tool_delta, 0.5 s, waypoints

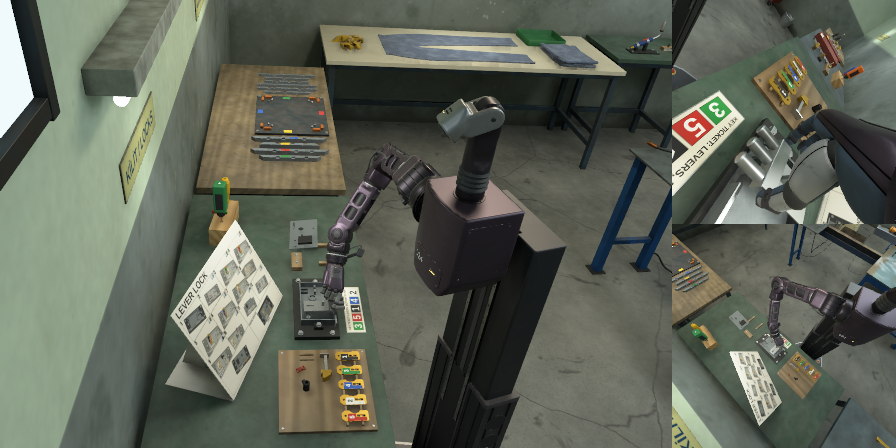R 72 1209 1305, -20 98 -2, 9 0 -100, 36, tips 13 6 105, 13 73 105, 5 37 53, -9 35 47, -18 35 43. Base. Camera 1270, 4 58 81, 100 -7 0

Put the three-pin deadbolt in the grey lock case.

R501499505501497500485t501520498i501481499m500500500r500500500l500500500 B500500500
